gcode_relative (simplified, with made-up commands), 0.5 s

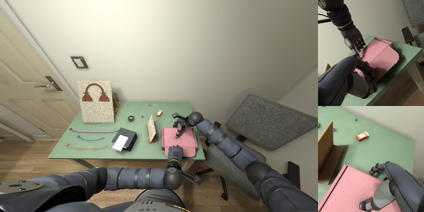R 505 -53 68, -34 27 -90, 94 11 -32, 77, tips 15 1 125, 24 92 125, 7 93 126, -10 40 66, -21 39 59. L 355 -68 56, 23 -4 -97, -96 13 -24, 16, tips 15 -30 124, 23 -62 125, 6 -60 123, -10 -40 66, -21 -39 59. Base. Head 8 47. Camera 127 11 714, 68 9 -73, 14 -99 0

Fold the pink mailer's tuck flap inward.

T1 G91 G1 X2.8 Y0.7 Z4.9 A-0.7 B6.9 C-0.1 S76.3
T2 G91 G1 X-32.5 Y-3.8 Z15.6 A-0.9 B-6.7 C-0.3 S19.8
T2 M100 (index) 1.0 -0.8 0.5
T2 M100 (middle) 1.2 -1.5 1.2
